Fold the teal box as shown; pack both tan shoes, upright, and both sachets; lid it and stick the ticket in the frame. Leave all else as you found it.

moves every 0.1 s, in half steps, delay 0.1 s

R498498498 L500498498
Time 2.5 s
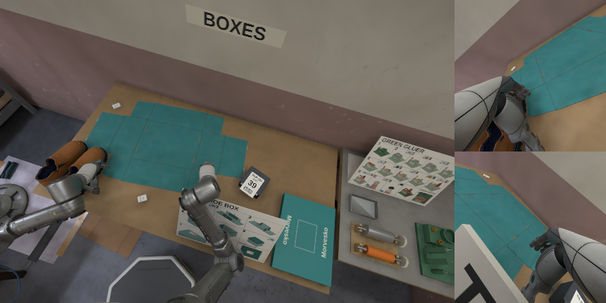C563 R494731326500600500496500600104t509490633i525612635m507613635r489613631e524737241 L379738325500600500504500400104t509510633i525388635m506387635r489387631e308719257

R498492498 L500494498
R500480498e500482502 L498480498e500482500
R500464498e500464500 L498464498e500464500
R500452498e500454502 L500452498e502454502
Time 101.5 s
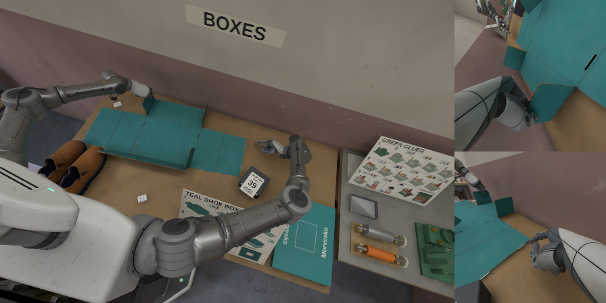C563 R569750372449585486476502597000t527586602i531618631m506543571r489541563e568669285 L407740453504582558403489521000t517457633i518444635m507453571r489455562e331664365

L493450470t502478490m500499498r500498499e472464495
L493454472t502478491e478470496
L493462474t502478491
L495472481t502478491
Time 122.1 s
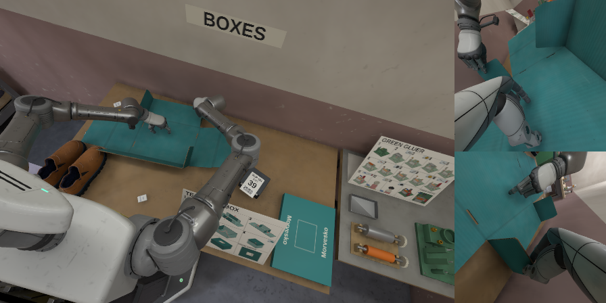C563 R487741436519581555402510518000t517541634i518555635m507548568r489547560e532664330 L428762405500600500400500493043t512489634i516408635m507453580r489456571e337672364

R489476451t503530486
R488478445t503530486
R487484439t503529486
R484490434t503529486 Lt501494500
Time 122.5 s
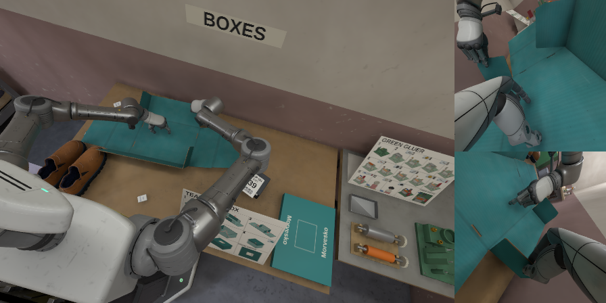C563 R484736427519581555402510518000t517542634i518555635m507548568r489547560e540663325 L428762405501600500400501493042t512489634i516408636m507453580r489456571e337672364

R482496434t503529486 Li499499500
R484506434t503529486
R483512436t503529486
R483520438t503529486
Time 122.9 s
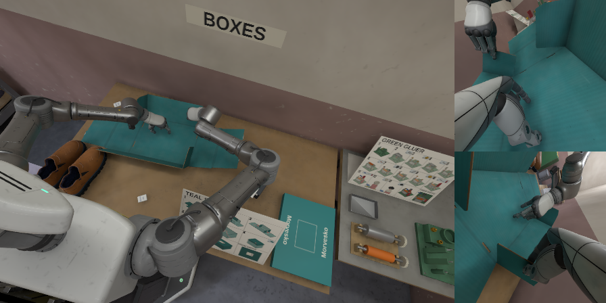C563 R481735414519581555402510518000t517542634i518555635m507548568r489547560e548667316 L428762405501600500400501493042t512489634i516408636m507453580r489456571e337672364

R485524446t503529486 Li499500499
R486528455t503529486 Lt501495499
R489528461t503529486
R491526470t503529486
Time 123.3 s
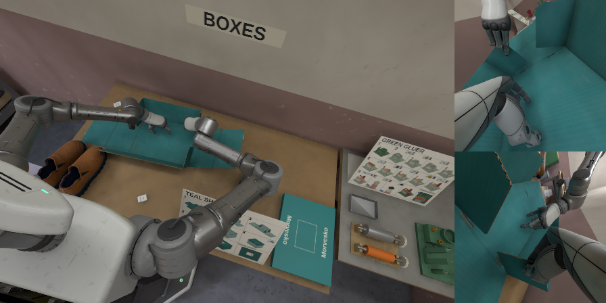C563 R478740402519581555402510518000t517542634i518555635m507548568r489547560e550675309 L428762405500600500400500493043t512489634i516407635m507453580r489456571e337672364

R493520480t503529486 Lt501495500
R496518489t503529486 Li499501501
R499514496t503529486
Rt503529487 Lt501494501
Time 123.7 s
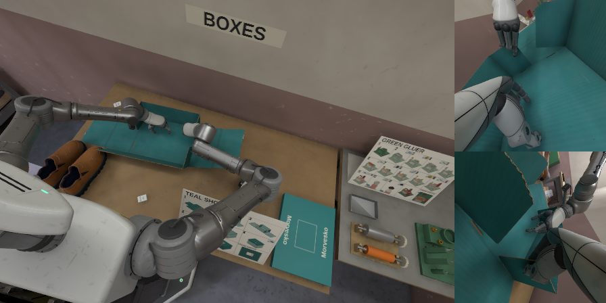C563 R477744397519581555402510518000t517542634i518555635m507548568r489547560e551679306 L428762405501600500400501493043t512489633i516407635m507453580r489456571e337672364

Rt503529487 Li499501501
Rt503529487
Rt503529486 Lt501494500i499502500
R500508500t503529486
R498512500t503529486
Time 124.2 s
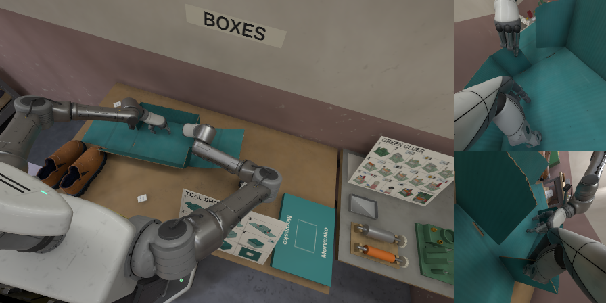C563 R477744397519581555402510518000t517542634i518555635m507548568r489547560e551679306 L428762405501600501400501493042t512489634i516408636m507453580r489456571e337672364

R498514500t503529486 Lt501493500
R500512500t503529487
Rt503529487
Rt503529486 Li499503500
Rt503529486
Rt503529486 L496500497
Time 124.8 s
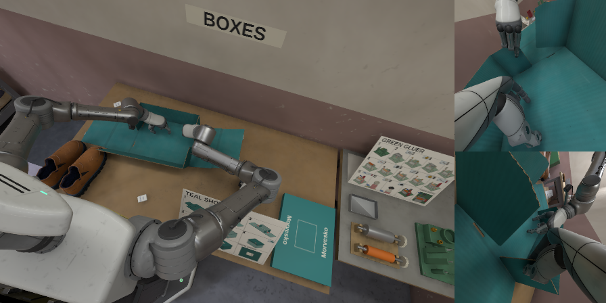C563 R477745397519581555402510518000t517542634i518555635m507548568r489547560e550680305 L428762405501600501400501493042t512489633i516408635m507453580r489456571e337672364

Rt503529486 L496460497e490470508
Rt503529486 L500418502t500499500
Rt503529487 L500396500t499505500i501499500
Rt503529487 L499398496t499507500
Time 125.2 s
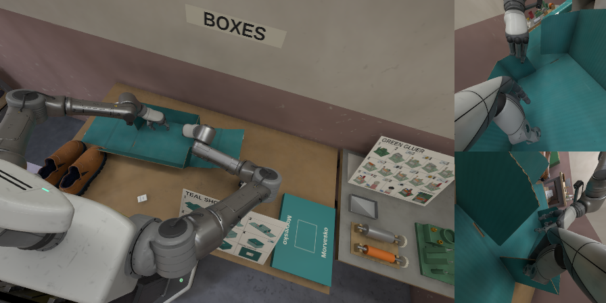C563 R477745397519581555402510518000t517542634i518555635m507548568r489547560e551680305 L428748405500600501400500492036t513484634i515410635m507453580r489456571e333663365

Rt503529487 L500398498i501498500
Rt503529487 L494402497e481436505
Rt503529487 L482406489498502500500
Rt503529487 L460426474498504500500
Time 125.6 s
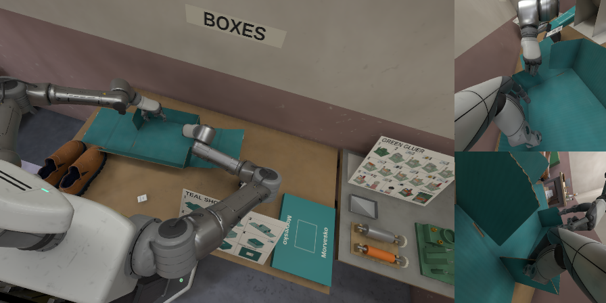C563 R477745397519581555402510518000t517542634i518555635m507548568r489547560e551680305 L427729404500600501400500492042t512489634i516408635m507453580r489456571e329653366

Rt503529487 L434458461498508502500
Rt503529487 L417482452498510502500
Rt503529487 L414494450498508500500
Rt503529487 L414500450498508500500
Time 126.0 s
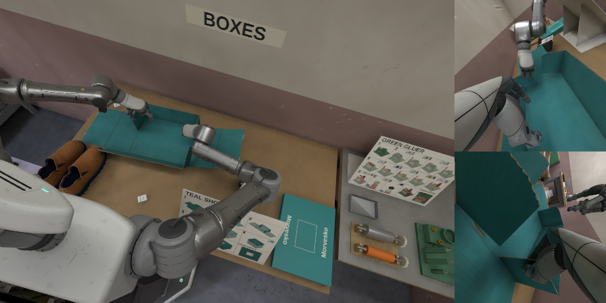C563 R477745397519581555402510518000t517542634i518555635m507548568r489547560e551680305 L412721396500600501400500498043t512489634i516408635m507453580r489456571e315644360

Rt503529487 L412502449498510502500
Rt503529487 L414500450498510502500
Rt503529487 L414500450498508500500e445470445
Rt503529487 L412500447498508500500e446466441
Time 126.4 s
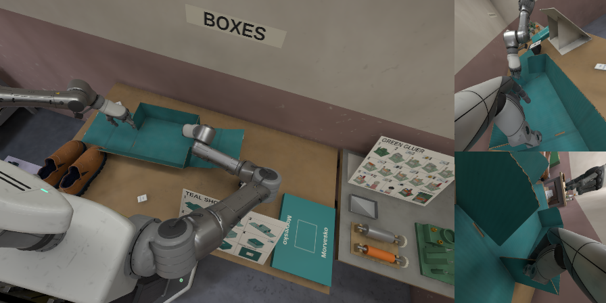C563 R477745397519581555402510518000t517542634i518555635m507548568r489547560e551680305 L391721383501600501400501505043t512489634i516408635m507453580r489456571e297637344

Rt503529487 L414500448498508502500
Rt503529487 L414500450498510502500
Rt503529486 L412500449498510502500
Rt503529486 L412500449498508502500
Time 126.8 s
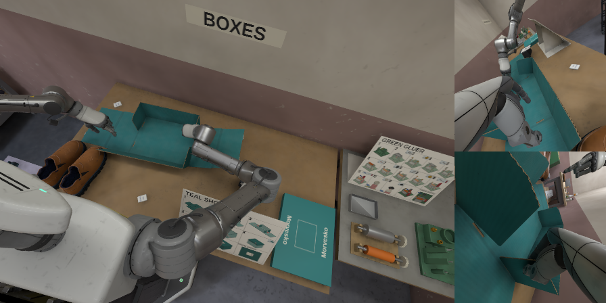C563 R477745397519581555402510518000t517542634i518554635m507548568r489547560e550680305 L372721372500600501401500511043t512489634i516408635m507453580r489456571e286630330

Rt503529486 L414500450498508502500
Rt503529487 L414500448498510502500
Rt503529487 L414498448498510502500
Rt503529487 L430498459498508502500
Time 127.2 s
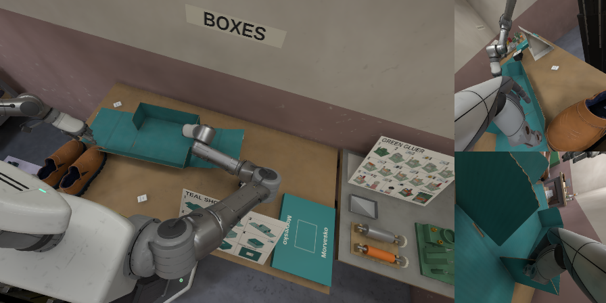C563 R476745397519581555402510518000t517542634i518555635m507548568r489547560e550680305 L355721362500600501401500517043t512489634i516408635m507453580r489456571e281624319

Rt503529487 L465500479
Rt503529487 L493500495
Rt503529487
Rt503529487 L502498498500500500500
